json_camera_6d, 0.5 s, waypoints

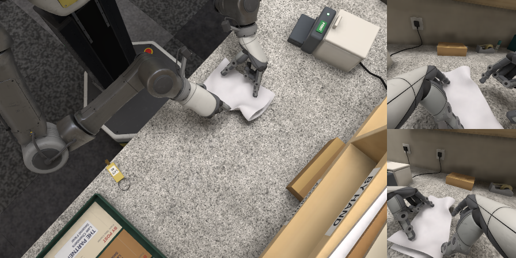R 64 -91 938, 29 -12 95, 75 64 -15, 48, tips 12 8 134, 16 97 136, 6 47 80, -11 44 71. L 143 -142 982, -36 66 66, -83 -55 11, 71, tips 9 9 133, 16 -110 135, 7 -47 80, -11 -44 71. Camera 953, -1 -23 -97
{"right": {"position": [0.064, -0.091, 0.938], "rotation": [0.590, -0.758, -0.279, 0.754, 0.641, -0.145], "gripper": 0.048, "thumb": [0.012, 0.008, 0.134], "index": [0.016, 0.097, 0.136], "middle": [0.006, 0.047, 0.080], "ring": [-0.011, 0.044, 0.071]}, "left": {"position": [0.143, -0.142, 0.982], "rotation": [-0.433, 0.506, -0.746, -0.827, -0.552, 0.107], "gripper": 0.071, "thumb": [0.009, 0.009, 0.133], "index": [0.016, -0.110, 0.135], "middle": [0.007, -0.047, 0.080], "ring": [-0.011, -0.044, 0.071]}}

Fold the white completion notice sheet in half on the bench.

{"right": {"position": [0.064, -0.095, 0.971], "rotation": [0.591, -0.758, -0.277, 0.754, 0.641, -0.143], "gripper": 0.049, "thumb": [0.012, 0.007, 0.134], "index": [0.016, 0.096, 0.136], "middle": [0.007, 0.047, 0.080], "ring": [-0.011, 0.044, 0.072]}, "left": {"position": [0.143, -0.142, 0.982], "rotation": [-0.433, 0.506, -0.746, -0.827, -0.552, 0.107], "gripper": 0.071, "thumb": [0.009, 0.009, 0.133], "index": [0.016, -0.110, 0.135], "middle": [0.007, -0.047, 0.080], "ring": [-0.011, -0.043, 0.071]}}
